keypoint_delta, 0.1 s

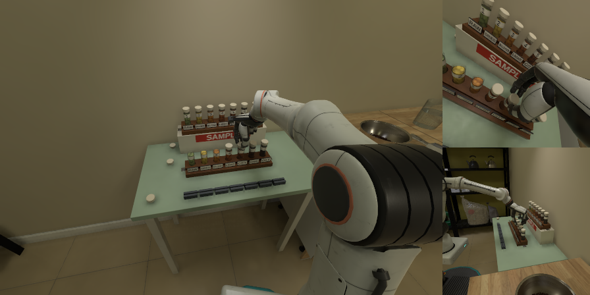R 96 490 650, -2 100 1, -18 -1 98, 30, tips 21 40 176, 35 92 178, 8 91 177, -15 61 79, -32 60 72. Base. Head 7 38. Camera 614, 0 62 78, 100 0 0

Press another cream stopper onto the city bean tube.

R496474499504501487499500514t500492500i499508500m500509500r500499502l502496504 B500500500
